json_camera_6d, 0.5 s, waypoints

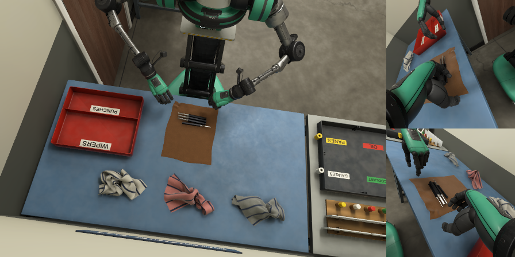R -127 -169 1303, 23 34 91, 48 78 -40, 45, tips 14 16 124, 21 76 125, 4 77 125, -13 77 121, -28 79 109. L 123 -126 1334, -7 37 93, 100 -2 8, 36, tips 15 -12 124, 15 -81 126, 6 -44 74, -10 -40 66, -22 -39 60. Base. Camera 2083, 7 -36 -93
{"right": {"position": [-0.127, -0.169, 1.303], "rotation": [0.850, -0.527, -0.018, 0.476, 0.781, -0.405], "gripper": 0.045, "thumb": [0.014, 0.016, 0.124], "index": [0.021, 0.076, 0.125], "middle": [0.004, 0.077, 0.125], "ring": [-0.013, 0.077, 0.121], "little": [-0.028, 0.079, 0.109]}, "left": {"position": [0.123, -0.126, 1.334], "rotation": [-0.049, -0.929, 0.366, 0.997, -0.021, 0.079], "gripper": 0.036, "thumb": [0.015, -0.012, 0.124], "index": [0.015, -0.081, 0.126], "middle": [0.006, -0.044, 0.074], "ring": [-0.010, -0.040, 0.066], "little": [-0.022, -0.039, 0.060]}, "base": [0.000, 0.000, 0.000]}

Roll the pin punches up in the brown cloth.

{"right": {"position": [-0.116, -0.159, 1.313], "rotation": [0.521, -0.797, 0.306, 0.853, 0.498, -0.155], "gripper": 0.045, "thumb": [0.015, 0.016, 0.124], "index": [0.021, 0.077, 0.125], "middle": [0.004, 0.077, 0.125], "ring": [-0.013, 0.077, 0.121], "little": [-0.028, 0.079, 0.109]}, "left": {"position": [0.123, -0.125, 1.334], "rotation": [-0.049, -0.930, 0.365, 0.997, -0.021, 0.079], "gripper": 0.036, "thumb": [0.015, -0.012, 0.124], "index": [0.015, -0.082, 0.126], "middle": [0.006, -0.043, 0.074], "ring": [-0.010, -0.040, 0.066], "little": [-0.021, -0.039, 0.060]}, "base": [0.000, 0.000, 0.000]}
